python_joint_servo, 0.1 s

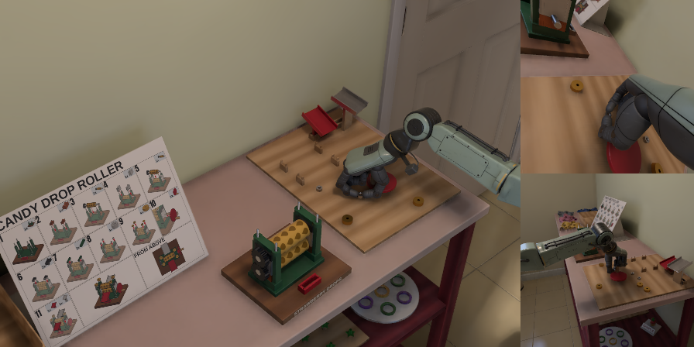R joints 0 5 93 19 -67 -33, 595 75 17, 0 0 -100, 86 50 0, 1, tips 22 41 128, 24 70 130, 8 52 80, -13 49 72. Torso joints 780. Base. Camera -197 1321 1358, 51 -56 -66, -74 -67 0
arm.servo_j([0.008, 0.094, 1.629, 0.340, -1.171, -0.581])
arm.gripper.move(0.001)
arm.move_thumb(0.022, 0.041, 0.128)
arm.move_index(0.024, 0.070, 0.130)
arm.move_middle(0.008, 0.052, 0.080)
arm.move_ring(-0.013, 0.049, 0.072)
torso.move(0.780)
base.move(0.000, 0.000, 0.000)

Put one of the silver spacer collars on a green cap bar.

arm.servo_j([0.000, 0.098, 1.694, 0.324, -1.233, -0.544])
arm.gripper.move(0.000)
arm.move_thumb(0.024, 0.052, 0.124)
arm.move_index(0.026, 0.061, 0.125)
arm.move_middle(0.008, 0.053, 0.077)
arm.move_ring(-0.013, 0.050, 0.069)
